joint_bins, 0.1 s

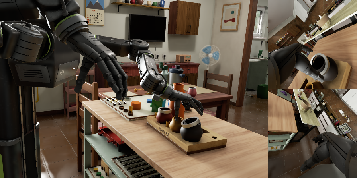R joints 67 113 -52 132 87 -66 37, 361 -422 318, 0 0 -100, 98 -18 0, 81, tips 13 -10 103, 18 89 104, 3 90 105, -11 90 102, -24 88 86. L joints 85 22 -109 98 19 -72 99, 603 28 134, 38 5 -92, -92 4 -38, 81, tips 13 10 103, 20 -86 105, 5 -89 105, -8 -34 55, -18 -33 50. Torso joints 799. Base. Camera 479 -873 426, -11 97 -21, 99 12 4

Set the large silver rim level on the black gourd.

128 128 128 128 128 128 128 255 128 128 128 128 128 128 128 128 128 128 128 128 128 128 128 129 127 126 128 126 127 131 255 128 128 128 128 128 128 128 128 128 128 128 128 128 128 128 128 128 128 128
